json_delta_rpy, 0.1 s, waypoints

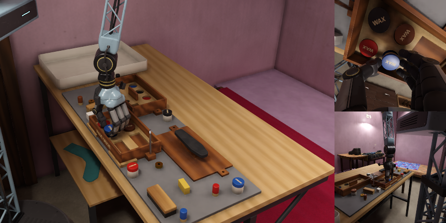R 428 195 66, 0 -1 -100, 92 -39 0, 46, tips 0 -34 176, 30 30 178, 0 35 179, -30 30 178. Camera 889 -1025 891, -16 85 -51, 98 20 2

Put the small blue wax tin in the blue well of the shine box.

{"arm": {"position": {"x": 0.3, "y": 2.3, "z": -7.9}, "grip": 0.20, "thumb": {"thumb_x": 0.0, "thumb_y": 2.6, "thumb_z": -0.4}, "index": {"index_x": 0.0, "index_y": 0.3, "index_z": 0.0}, "middle": {"middle_x": 0.0, "middle_y": -4.0, "middle_z": -0.9}, "ring": {"ring_x": 0.0, "ring_y": 0.1, "ring_z": -0.1}}}
